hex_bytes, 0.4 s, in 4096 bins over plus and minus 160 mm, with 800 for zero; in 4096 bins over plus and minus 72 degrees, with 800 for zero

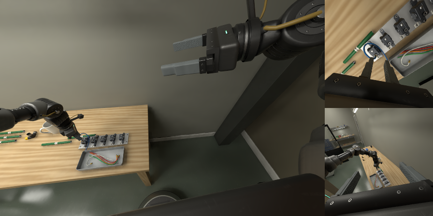R 27 103 266, -92 29 27, 26 -7 96, 110. L -555 655 356, 0 100 0, 66 0 -75, 30. Base. Head -9 47. Camera 1629, 0 73 69, 100 0 0

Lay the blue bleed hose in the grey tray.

8008008008008008000007D77CE9E5805801CC8BB0800800800800800
